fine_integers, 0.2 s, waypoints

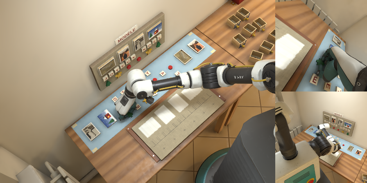R 483 -461 -2, -9 -4 -99, 93 35 -10, 5, tips 17 33 106, 18 62 108, 6 44 73, -10 40 66, -21 39 59. Base. Camera 547 135 1298, -10 -47 -88, -93 35 -8
48273,-46103,-175,-17584,-25312,1284,524,1732,3270,10581,1798,6230,10805,600,4357,7349,-951,4030,6557,-2115,3919,5903,0,0,0

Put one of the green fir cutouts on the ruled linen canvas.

48230,-46116,351,-17581,-25309,1287,0,1839,3819,10388,1880,5596,10522,598,4355,7107,-952,4031,6311,-2026,3920,5619,1,1,3
